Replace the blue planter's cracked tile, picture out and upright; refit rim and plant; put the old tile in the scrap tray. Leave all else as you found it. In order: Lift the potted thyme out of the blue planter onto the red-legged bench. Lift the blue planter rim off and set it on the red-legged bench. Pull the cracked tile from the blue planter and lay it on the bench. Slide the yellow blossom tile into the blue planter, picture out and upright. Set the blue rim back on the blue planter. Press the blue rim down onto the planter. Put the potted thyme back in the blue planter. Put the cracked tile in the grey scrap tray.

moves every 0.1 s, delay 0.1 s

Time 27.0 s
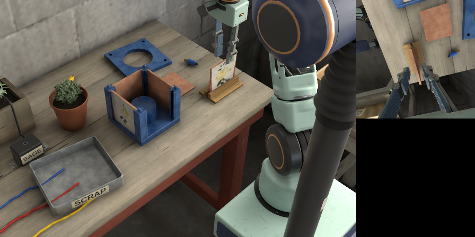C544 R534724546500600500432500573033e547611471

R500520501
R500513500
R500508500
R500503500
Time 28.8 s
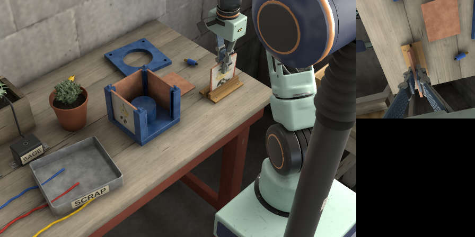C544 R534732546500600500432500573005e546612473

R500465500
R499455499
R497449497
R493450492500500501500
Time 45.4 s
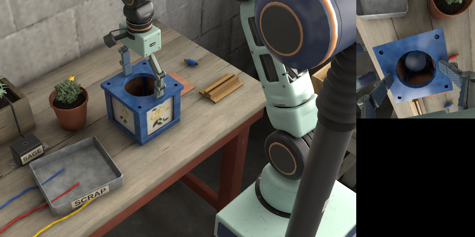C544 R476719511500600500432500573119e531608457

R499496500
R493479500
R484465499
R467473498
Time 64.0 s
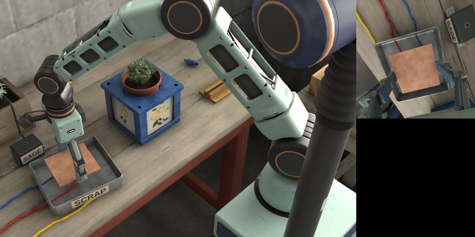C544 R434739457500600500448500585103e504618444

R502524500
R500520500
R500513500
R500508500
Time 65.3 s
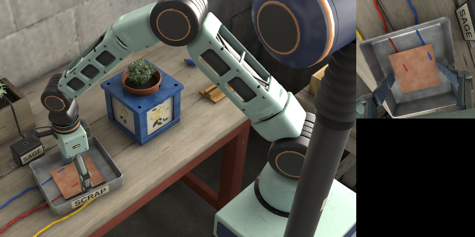C544 R435749457500600500448500585113e501621445

R501462499500500500525
R502457497
R505455494
R510457489
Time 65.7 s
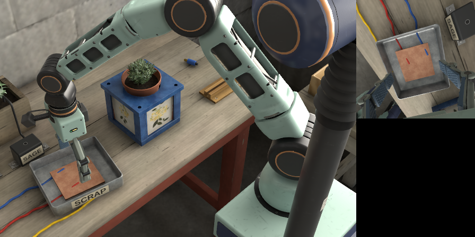C544 R435735456500600500448500585124e507616443

R515461484
R517465481500500499500
R517469481
R514477486
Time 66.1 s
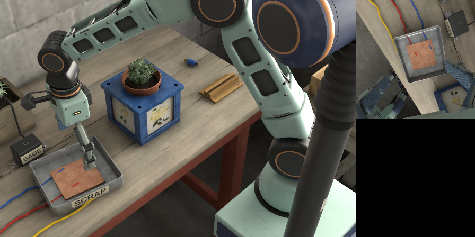C544 R441715449500600500448500585138e521605436

R509485491
R504493496
hold
hold
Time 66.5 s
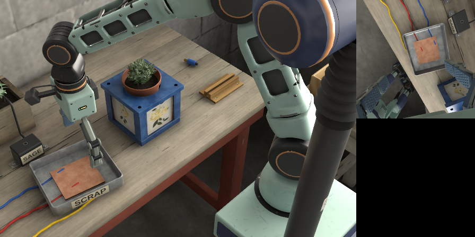C544 R445710446500600500448500585138e524604434

hold
hold
hold
hold
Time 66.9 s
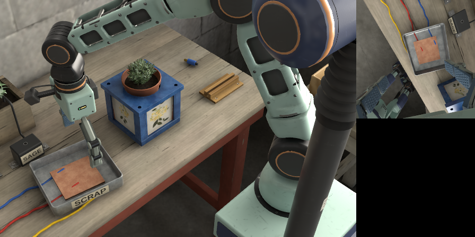C544 R445710446501600500448500585138e524604434

hold
hold
hold
hold
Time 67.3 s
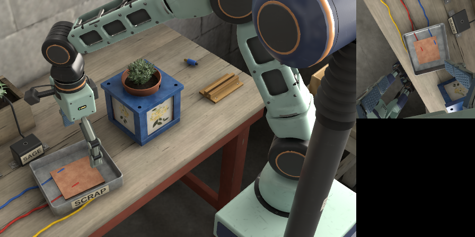C544 R445710446501600500448500585138e524604434

hold
hold
hold
hold
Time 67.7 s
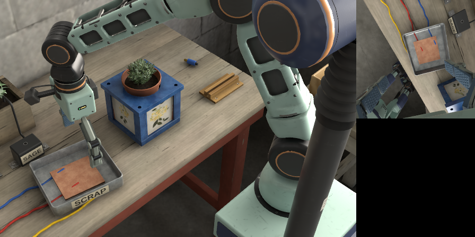C544 R445710446501600500448500585138e524604434

done
